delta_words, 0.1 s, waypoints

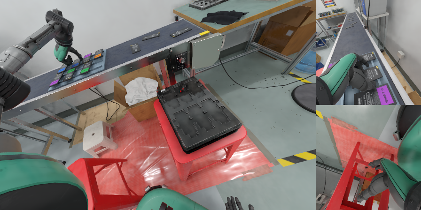R 194 651 -67, 4 -10 99, -11 99 10, 96, tips 15 -12 123, 21 106 124, 4 106 125, -13 107 122, -28 104 102. L -536 206 560, -17 89 42, 95 3 32, 34, tips 15 -13 125, 15 -81 125, 6 -43 74, -10 -40 66, -21 -40 59. Base. Head 28 26. Camera 981, -19 78 60, 97 24 0

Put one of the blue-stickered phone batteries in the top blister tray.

R right 0 tipaway 0t500500500i500500500r500500500 L right 1 down 5 tipaway 0 open 1t500500500i500500500m500501500r500500500l500500500 B500500500
